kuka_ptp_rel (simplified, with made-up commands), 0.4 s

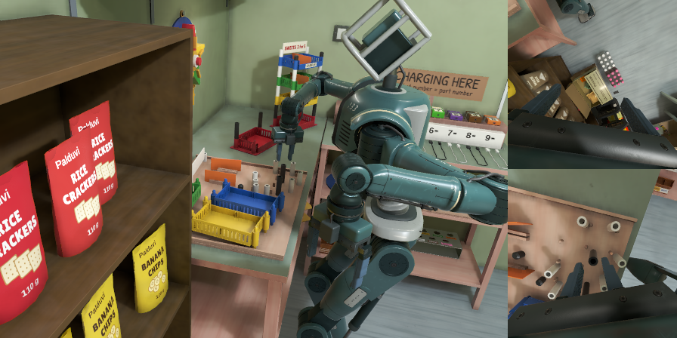R joints 85 55 -95 132 -102 91 142, 336 -208 936, 4 -12 -99, -90 -44 1, 34. L joints 89 136 -78 119 -83 100 -143, 121 559 1044, 1 0 -100, -79 61 -1, 110. Torso joints 415. Base. Camera 156 1295 1580, 17 -89 -42, -97 -22 7

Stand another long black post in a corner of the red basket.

R: PTP_REL {A1 -2.36, A2 -0.90, A3 -2.15, A4 0.50, A5 -5.86, A6 -0.65, A7 2.70}
